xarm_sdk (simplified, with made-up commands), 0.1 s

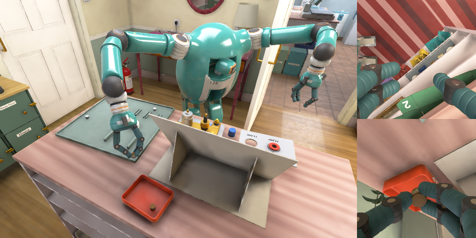R 550 -568 956, 52 9 -85, -17 98 -1, 6, tips 0 -12 145, 12 10 146, -12 12 146. L 487 244 979, 0 0 -100, 100 0 0, 36, tips 0 27 145, 12 -26 146, -12 -26 147. Base. Camera 1046 -571 1460, -76 26 -60, 32 95 1
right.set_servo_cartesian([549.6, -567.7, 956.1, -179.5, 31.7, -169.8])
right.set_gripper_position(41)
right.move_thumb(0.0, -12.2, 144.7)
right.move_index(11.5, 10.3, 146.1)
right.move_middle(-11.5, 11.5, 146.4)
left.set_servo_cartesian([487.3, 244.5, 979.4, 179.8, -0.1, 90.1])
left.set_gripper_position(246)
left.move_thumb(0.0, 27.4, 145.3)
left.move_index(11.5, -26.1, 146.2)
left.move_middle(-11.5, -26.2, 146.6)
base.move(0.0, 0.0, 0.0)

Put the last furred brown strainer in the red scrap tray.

right.set_servo_cartesian([602.2, -565.6, 943.3, -179.4, 33.3, -169.8])
right.set_gripper_position(0)
right.move_thumb(0.0, -1.6, 140.0)
right.move_index(11.5, 3.7, 143.2)
right.move_middle(-11.5, 1.9, 142.7)
left.set_servo_cartesian([487.4, 244.8, 979.4, 179.8, -0.1, 90.1])
left.set_gripper_position(247)
left.move_thumb(0.0, 26.9, 145.3)
left.move_index(11.5, -25.8, 146.1)
left.move_middle(-11.5, -25.7, 146.6)
